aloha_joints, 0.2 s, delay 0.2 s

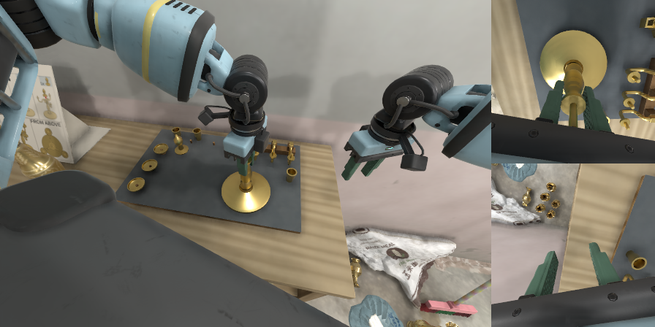R joints 121 22 -97 85 -83 87 -156, 542 -92 128, -1 0 -100, -63 78 0, 45. L joints 147 33 -125 115 -71 66 158, 439 160 133, 0 0 -100, 100 -1 0, 27. Torso joints 425. Base. Head 26 50. Camera 173 34 490, 58 28 -76, 43 -90 0
[2.563, 0.584, -2.186, 2.011, -1.233, 1.145, 2.766, 0.24, 2.113, 0.387, -1.685, 1.488, -1.453, 1.514, -2.729, 0.41, 0.425, 0.000, 0.000, 0.000, 0.449, 0.869]

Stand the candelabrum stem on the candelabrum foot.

[2.500, 0.617, -2.111, 2.011, -1.281, 1.198, 2.097, 0.13, 2.112, 0.387, -1.685, 1.486, -1.453, 1.514, -2.731, 0.41, 0.426, 0.000, 0.000, 0.000, 0.448, 0.869]
